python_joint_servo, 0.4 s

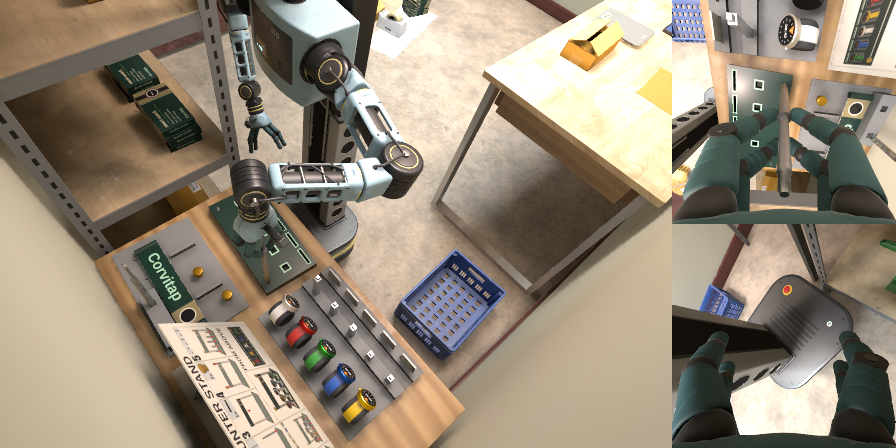R joints -23 52 -62 88 123 -8 5, 63 -168 591, 6 61 -79, 63 -64 -45, 112, tips 19 -66 131, 19 66 131, -19 66 131, -19 -66 131. L joints 51 84 -39 107 90 -102 -150, 407 430 1046, 0 0 -100, 99 17 0, 10, tips 18 13 131, 19 -13 131, -19 -7 128, -19 7 128. Torso joints 726. Base. Camera 589 856 1880, -36 -39 -85, -82 57 9
right.servo_j([-0.393, 0.914, -1.090, 1.543, 2.152, -0.141, 0.079])
right.gripper.move(0.112)
right.move_thumb(0.019, -0.066, 0.131)
right.move_index(0.019, 0.066, 0.131)
right.move_middle(-0.019, 0.066, 0.131)
right.move_ring(-0.019, -0.066, 0.131)
left.servo_j([0.883, 1.475, -0.682, 1.861, 1.568, -1.783, -2.614])
left.gripper.move(0.010)
left.move_thumb(0.018, 0.013, 0.131)
left.move_index(0.019, -0.013, 0.131)
left.move_middle(-0.019, -0.007, 0.128)
left.move_ring(-0.019, 0.007, 0.128)
torso.move(0.726)
base.move(0.000, 0.000, 0.000)

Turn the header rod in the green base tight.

right.servo_j([-0.392, 0.914, -1.091, 1.544, 2.152, -0.139, 0.080])
left.servo_j([0.893, 1.411, -0.661, 1.775, 1.520, -1.825, -1.661])
left.gripper.move(0.018)
left.move_thumb(0.018, 0.017, 0.131)
left.move_index(0.019, -0.017, 0.131)
left.move_middle(-0.019, -0.011, 0.128)
left.move_ring(-0.019, 0.011, 0.128)
